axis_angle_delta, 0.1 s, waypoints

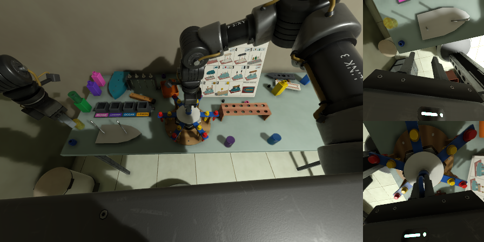R 495 -64 961, 0 0 -100, 100 -4 0, 7. L 409 400 1033, 0 0 -100, -48 -87 0, 44. Base. Camera 120 -5 1446, 54 -4 -84, -7 -100 0

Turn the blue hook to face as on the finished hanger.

right position: 0.0 0.0 0.7; rotation: -0.02 0.01 -1.00 0.8; gripper: 0.0
left position: 0.0 0.0 0.0; rotation: -0.55 0.83 0.08 0.6
base: 0.0 0.0 0.0
